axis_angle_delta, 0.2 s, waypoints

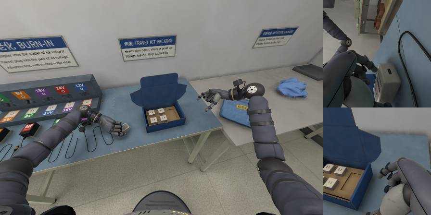R 573 -218 168, -19 64 -74, 96 29 0, 50, tips 15 2 125, 15 92 126, 7 43 74, -10 41 66, -21 39 60. L 484 251 27, 34 -61 -72, 77 62 -16, 44, tips 15 -7 124, 15 -88 126, 6 -44 74, -10 -40 66, -21 -39 60. Head 1 46. Camera 131 2 588, 70 2 -72, 3 -100 0

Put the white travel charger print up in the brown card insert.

right gripper: 5.0; thumb: 0.0 0.0 0.0; index: 0.0 0.0 0.0; middle: 0.0 0.0 0.0; ring: 0.0 0.0 0.0; little: 0.0 -0.1 -0.1
left position: 0.1 0.0 -0.2; rotation: 0.77 -0.28 0.56 0.1; gripper: 3.8; thumb: 0.0 -0.5 0.0; index: 0.0 0.4 0.0; middle: 0.0 0.0 0.0; ring: 0.0 0.0 0.0; little: 0.0 0.0 0.0
